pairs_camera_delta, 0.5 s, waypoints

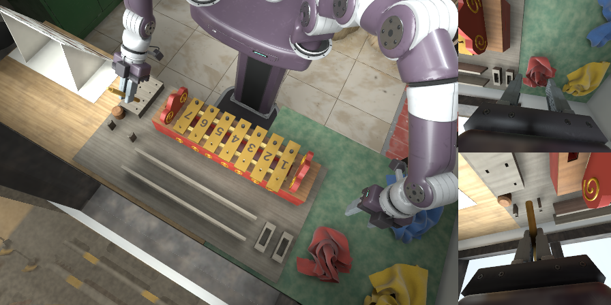R -311 -170 816, -37 74 56, 83 53 -16, 12. L 331 158 673, -10 43 90, 87 48 -13, 50. Base. Camera 1675, 5 -35 -93

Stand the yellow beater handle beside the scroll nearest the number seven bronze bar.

R: position x=+61 y=-20 z=+10 rotation rx=-14.9 ry=-14.5 rz=-33.2 grip=-12 | L: position x=-1 y=+1 z=+0 rotation rx=-0.1 ry=+0.1 rz=+0.0 | base forward=+0 left=+0 turn_left=+0.0
